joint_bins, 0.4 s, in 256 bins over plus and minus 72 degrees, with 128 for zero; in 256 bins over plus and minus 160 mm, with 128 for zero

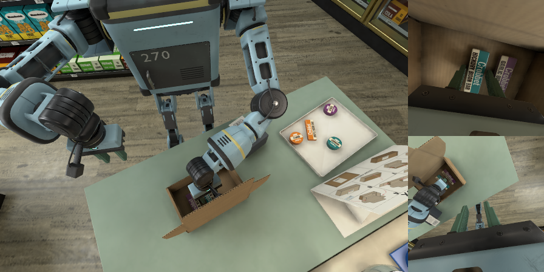R joints 101 36 -73 101 -84 107 -114, 442 -169 1159, 0 1 -100, 0 -100 -1, 35. L joints 66 12 -83 72 -131 79 -95, 493 58 802, 16 7 -98, 37 -93 0, 45. Torso joints 511. Base. Camera 709 73 1703, -47 0 -88, 12 99 -7

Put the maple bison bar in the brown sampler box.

128 128 128 128 128 128 128 82 129 129 128 131 129 130 129 117 128 128 128 128
